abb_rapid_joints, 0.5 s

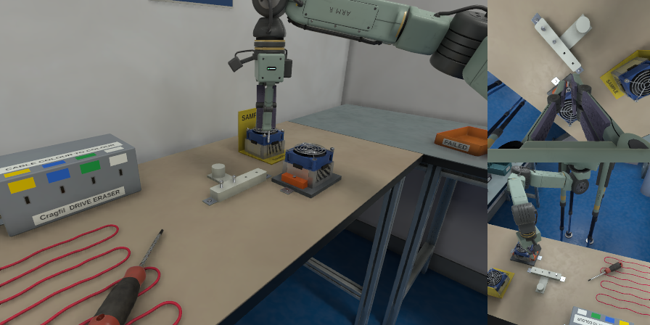R joints 50 107 -80 85 -73 101 -15, 768 -44 955, 0 0 -100, 80 -59 0, 9. Torso joints 590. Base. Camera 314 400 1128, 71 -59 -40, -64 -77 1
MoveAbsJ [49.8,107.1,-79.6,85.4,-73.3,101.2,-14.6], vmax, fine, tool0;
g_MoveTo 8.6;
Set_torso [590.1];
Set_base [0.0,0.0,0.0];

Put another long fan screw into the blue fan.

MoveAbsJ [56.7,105.8,-78.5,90.0,-73.5,101.2,-50.7], vmax, fine, tool0;
g_MoveTo 6.0;
Set_torso [590.9];
